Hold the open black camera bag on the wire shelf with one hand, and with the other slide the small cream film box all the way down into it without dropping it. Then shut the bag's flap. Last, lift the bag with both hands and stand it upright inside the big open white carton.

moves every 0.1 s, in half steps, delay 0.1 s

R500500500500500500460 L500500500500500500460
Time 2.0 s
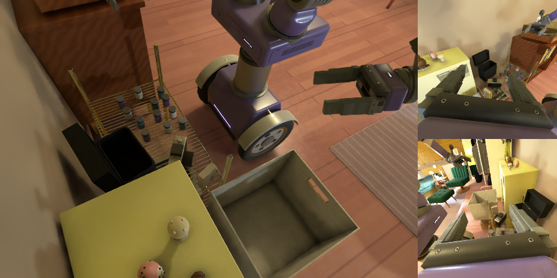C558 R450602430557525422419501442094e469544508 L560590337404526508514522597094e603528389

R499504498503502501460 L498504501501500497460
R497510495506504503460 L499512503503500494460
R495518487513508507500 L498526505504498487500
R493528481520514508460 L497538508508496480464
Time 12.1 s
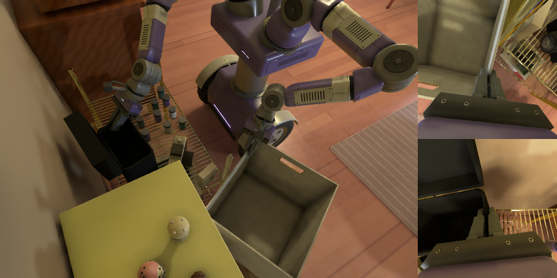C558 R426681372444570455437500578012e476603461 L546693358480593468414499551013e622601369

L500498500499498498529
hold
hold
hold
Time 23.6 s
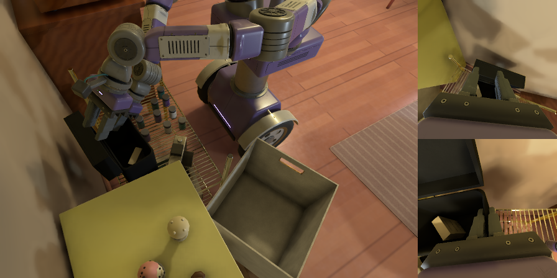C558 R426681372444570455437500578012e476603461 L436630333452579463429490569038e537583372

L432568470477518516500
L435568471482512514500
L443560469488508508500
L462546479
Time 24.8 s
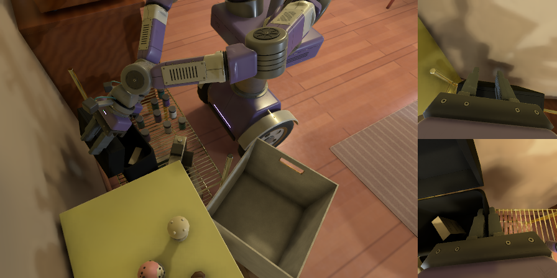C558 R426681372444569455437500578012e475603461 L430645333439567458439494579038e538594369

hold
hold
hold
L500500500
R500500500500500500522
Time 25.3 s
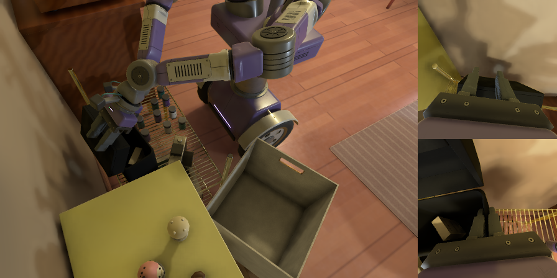C558 R426681372444569455437500578012e475603461 L432645335439567458439494579038e541592367

L504500503
L507500505
L509500509
L512500510
L512502510
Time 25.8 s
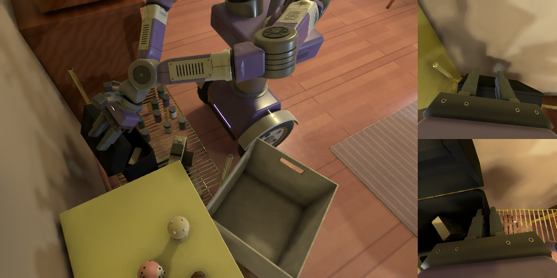C558 R426681372444569455437500578023e475603461 L434645336439567458439494579038e543591367

R503498501 L512502510
R512486510 L515502512
R521470518 L519504515
R534450530501500497500 L524506519
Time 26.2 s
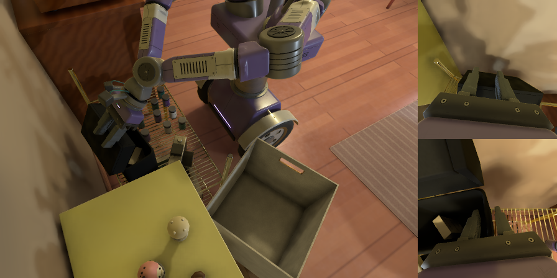C558 R427680373444570455437500578034e475601462 L437645338439567458439494579038e546590366

R546434537 L526510520
R548426540502500495500 L527512522
R544430541502500490500 L528516524
R535438533503500485500 L528520524
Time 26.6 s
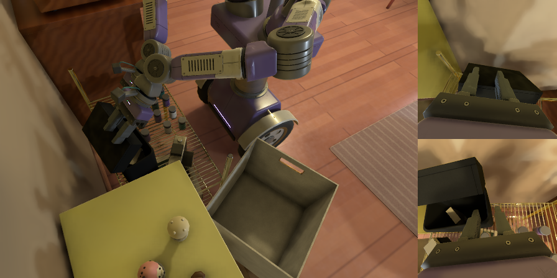C558 R436666380446571455437501578034e471585470 L442647343439567458439494579038e550588364

R525448527504500482500 L529522521
R514462518504500482500 L526526520
R502474508504500482500 L524528519e516518492
R492484497505500484500 L520528517
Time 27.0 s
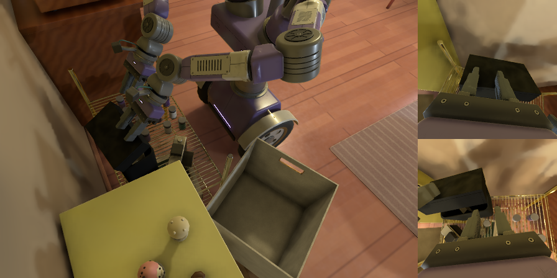C558 R441655386454578457437507578034e470573478 L448652348439567458439494579038e555589362

R485492492503500485500 L515524512
R482502487503500487500 L509518509
R478506484502500490500 L507514505
R477506482502500490500 L506512503
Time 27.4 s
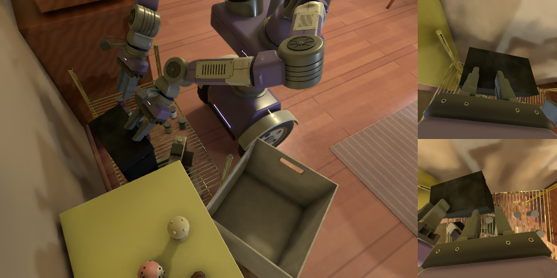C558 R439653385463583459438512578034e469575478 L451657351439567458439494579038e557592361

R477508485501500493500 L504510503
R482508487500500496500 L501506502
R486508489501500497500 L501504502
R489504492 L502504504
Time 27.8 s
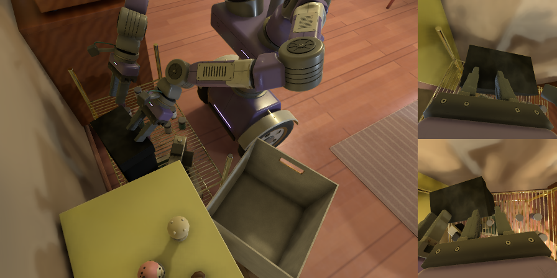C558 R434654382469586459439515578034e469581475 L452659351439567458439494579038e557594361

R495504496 L501506502
R498500496500500500500 L503506501
hold
L501502502
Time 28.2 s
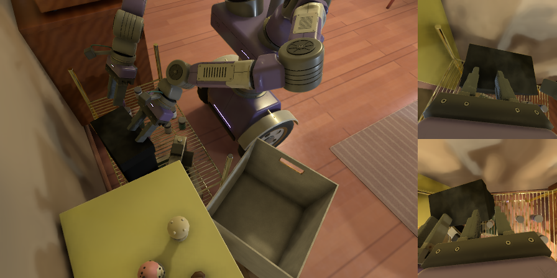C558 R433655381469586460439514578034e469583474 L453660352439567458439494579038e557594361

L500504500
hold
hold
R498502496500500500540 L503488496502500499462
R498504492498500501540 L506474490503502496500
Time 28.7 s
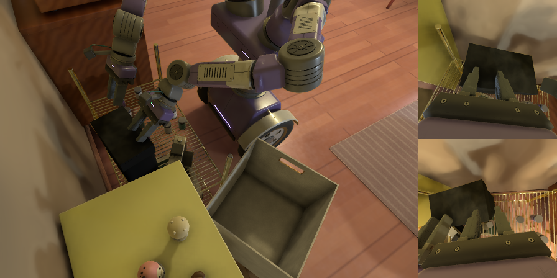C558 R433655380469586460439514578034e469583473 L453660352439567458439494579038e557594361

R502504486496500502540 L517470467510504493500
R501504479497500504540 L530478441518506486500e530454500
R501502475499500503540 L539496428524508481500e527470500
R501500475500500500540 L539512428527508479500e514498497
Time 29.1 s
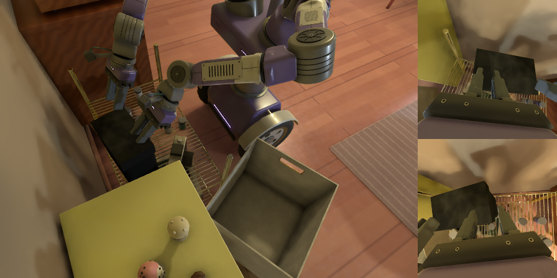C558 R433656377468585458439515578054e470585471 L457655345442574465441492580015e561586361

R501500472499502498500 L529520442529508478500e498524496
R501506472 L519528463531506477500
R501512475501500497500 L506538481531506477500
R499514480 L496550493527506477500
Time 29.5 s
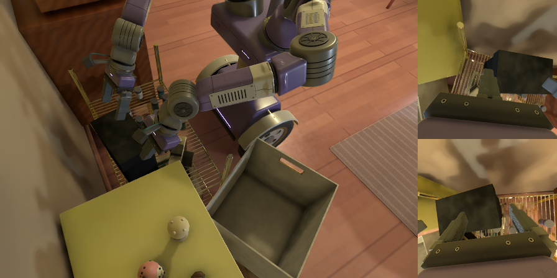C558 R433656371468585458440515578094e473589466 L463658332454588485443484581000e561590360

R499516480 L481568503520504483500
R498516483 L472578508512500489500
R502512486 L474562507504500495500
R507506487 L480534508
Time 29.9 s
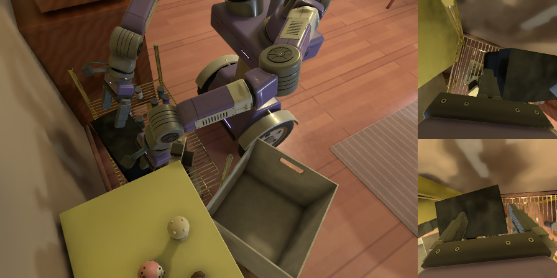C558 R433660367469586459440516578094e477595460 L460673332466594501443478579000e546603365

R509502486497498499500 L486512512501500502500
R511502486494498497500 L487502514505502504500
R511502486492496493500 L489496513507502505500
R514502484492496493500 L489496514507502505500
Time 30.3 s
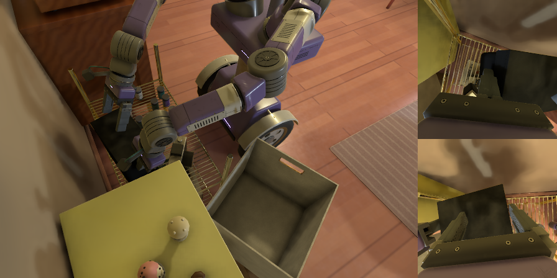C558 R434660365470585457439517578094e478596458 L457677334465594503444476579000e542607367

R515502485493496495500 L488494515507502505500
hold
hold
R516490487 L487480518501502502500
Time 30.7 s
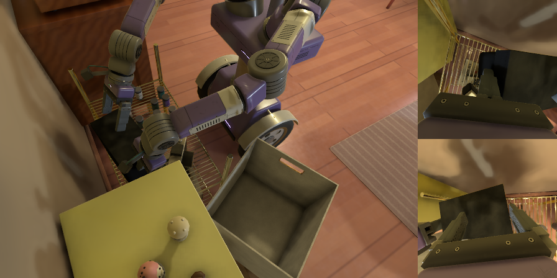C558 R434660364472585455439520576094e478597459 L457677334463593506444473578000e542608367

R517470489 L487460518500502500500
R520442490496498497500 L488432520498504501500
R522420491 L491410522498502501500
R528404492495496496500 L498396522
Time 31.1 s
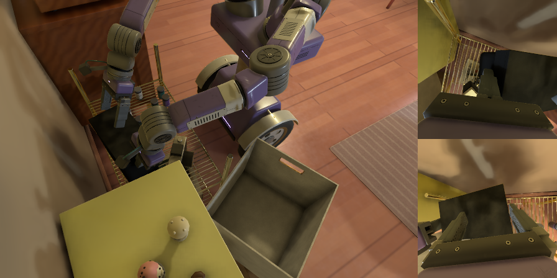C558 R434654365471585456439519577094e477593460 L457670334466594503443477579000e543603366

R532398492 L503388523
R541396492 L512388523503502505500
R549400490495494496500 L523390522
R558404490 L534394523505500504500
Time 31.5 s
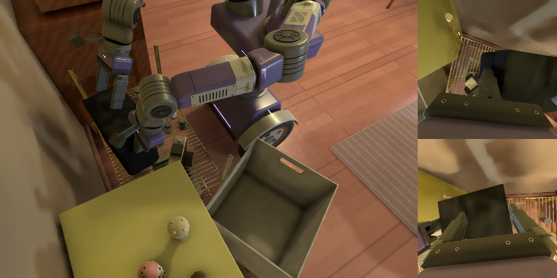C558 R437633366471585456439519577094e477580463 L460649335466594501442479579000e549589364

R569410489494494497500 L544400520
R582418489494494497500 L558412520503500505500
R591428489495492496500 L568420519503500505500
R599442487495492496500 L577434519505498504500e587456502
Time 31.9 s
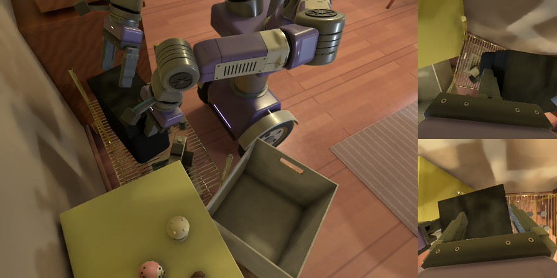C558 R449614367472585456437519575094e480568466 L472630337466594500441479578000e562576363

R605454486495492496500 L584446515504498503500e591464507
R611466488495492496500 L591458514502498504500e595462514
R613474487494492497500 L592466513503498505500
R614478486494492497500 L594472512503498505500
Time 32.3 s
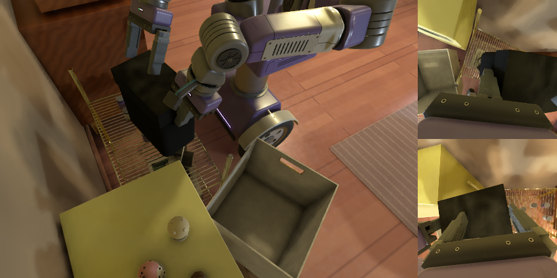C558 R468603366474585455434518573094e485559468 L492620337466594499438479575000e582567365

R616482485495492496500 L596476511504498503500
R616486485495492496500 L598480510504498503500
R616490485495492496500 L597484508504498503500
R616496485495492496500 L597490508502496504500
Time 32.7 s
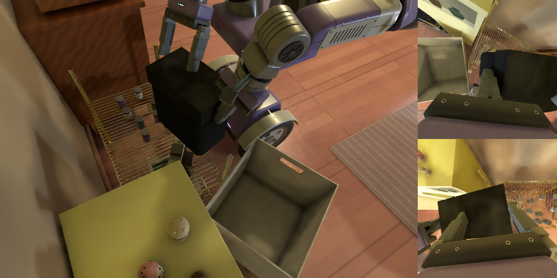C558 R489600365476585454431519570094e491554466 L515616337466594498435478573000e602560372

R615500483495492496500 L596494507502496504500
R614504481495492496500 L597500504504498503500
R614510481495492496500 L596506502504498503500
R613518480495492496500 L596514502504496503500
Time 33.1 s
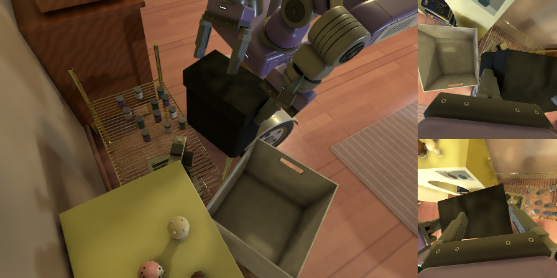C558 R511600363478585453428519567094e500551462 L538616336466594496432478570000e619558382

R611522479495492496500 L595518500504496503500
R610528477495492496500 L593524497504496503500
R610530472495492496500 L591528493502496504500
R607534467495492496500 L588532488501496502500
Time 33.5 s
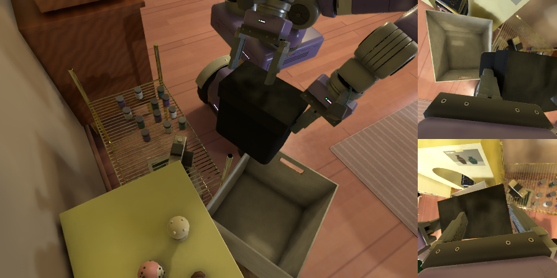C558 R532604360480585452426519564094e510552455 L560621334466594495429478567000e632563390

R601540461495490496500 L583536482504496503500
R586550449495490496500 L570546470504494503500
R569558437495490496500 L552554457502494504500
R543564430495492496500 L523558450502496504500
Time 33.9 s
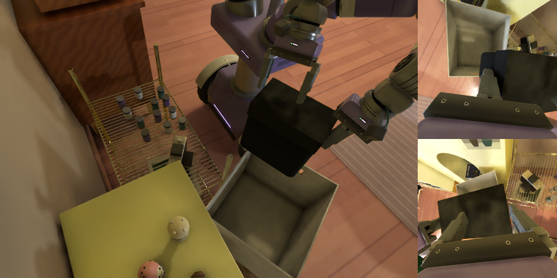C558 R551613352482585451422518560094e523560446 L580630328466594493426478563000e640570395

R520562431495494496500 L500556448
R508546446 L486542460
R506528463 L482526478
R508512480 L483508493
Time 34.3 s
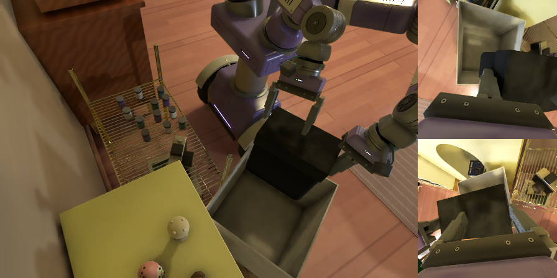C558 R554626340484586451421518558094e533575438 L584642316466594493424478561000e638579387

R512504489
hold
hold
R513514495 L489510510
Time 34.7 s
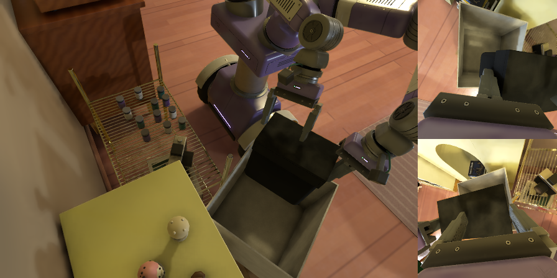C558 R554628338484585451421518558094e535577437 L584644314467594492424478561000e637580385

R514532497 L490530512e506524499
R517558498 L493556513504500503500e508534498
R518578500 L494576514e511546499
R517592502497498495500 L493590517e511552499
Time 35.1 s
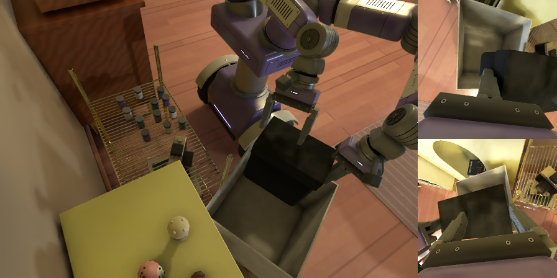C558 R554635338484585450421519558094e534579436 L584651315467594492424478561000e638584385

R517598502 L494598519
R519600502497498495500 L496598518
R520602503 L496600518
R520604503497498495500 L495600516
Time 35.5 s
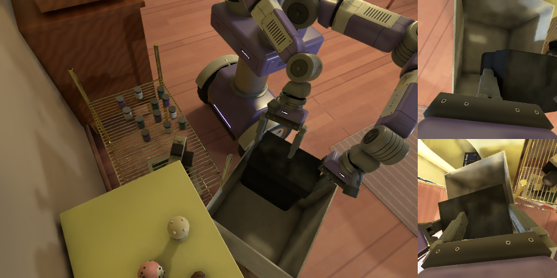C558 R555656340484586451421518558094e533587434 L586672317467594492423478561000e640596385

R520604503 L495600516
R520600503499498494500 L494598514
R519596502 L494594514
R518588500 L492586515
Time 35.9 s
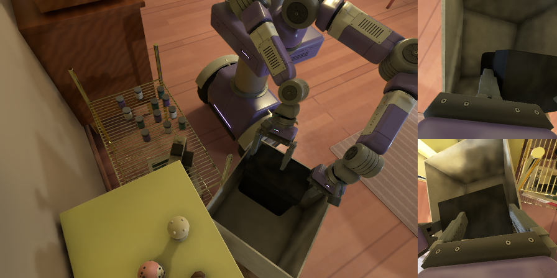C558 R557678341485586452421518558094e536600433 L588695319467594492423478561000e638608384

R516576501 L492576515e488560502
R515556499 L489562514
R514540497 L487548514
R513524495 L485536510
